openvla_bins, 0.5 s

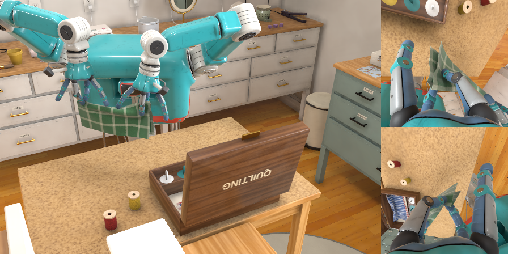R -328 -78 1203, 0 91 41, 22 -40 89, 0, tips 0 -3 121, 83 0 119, 0 10 120, -76 0 122. L -148 -47 1213, -21 89 42, -13 40 -91, 0, tips 0 1 124, 75 0 122, 0 -10 126, -75 0 122. Base. Camera 794, 0 -87 -50

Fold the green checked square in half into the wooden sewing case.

146 154 116 123 114 120 0 128 128 128 128 128 128 128 128 128 128 128 128 149 133 105 121 148 93 1 128 128 128 128 128 128 128 128 128 128 128 128 128 128 128
